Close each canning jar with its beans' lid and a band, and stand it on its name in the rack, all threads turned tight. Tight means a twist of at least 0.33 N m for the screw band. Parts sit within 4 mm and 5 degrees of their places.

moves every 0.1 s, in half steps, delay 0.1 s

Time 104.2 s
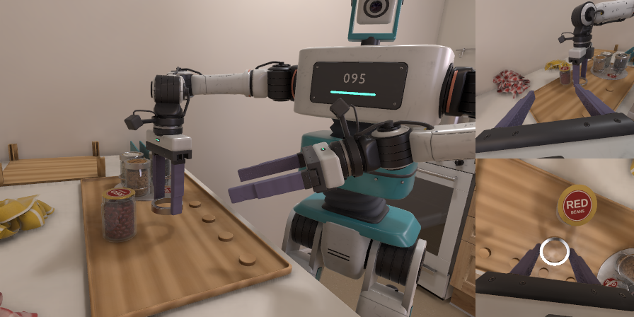C514 R460574418500600500433500574071e453507493 L500548383407534513514500599104e621504332

R467430482502488499500
R459446477502488499500
R446460471500490500500
R437474467499490503500
R433492465499490503500
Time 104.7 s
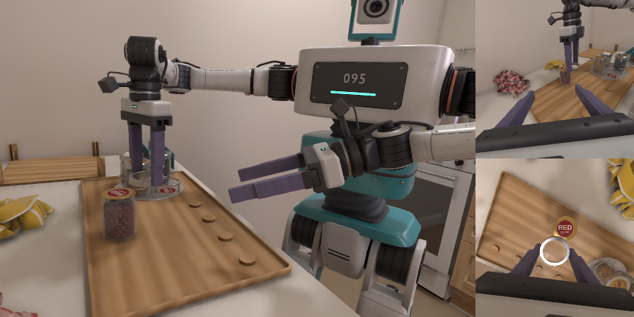C514 R449558412501600500425500567071e452502487 L500548383407534513513500599104e621504332

R439506466501492502500
R459516477501494502500
R481520490
R494516497
R497506499498500501500
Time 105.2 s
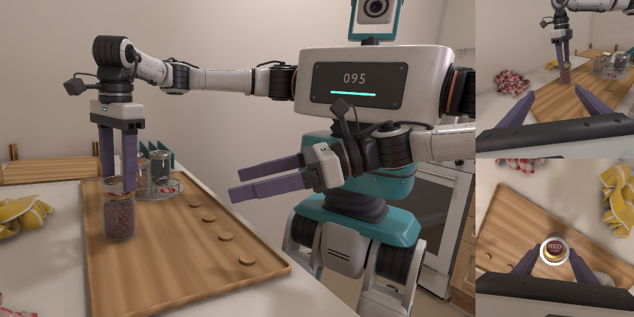C514 R437560406500600501422499562071e452502478 L500548383407534513514500599104e621504332

R500502500
hold
hold
R501506502
R501512502
R501520502
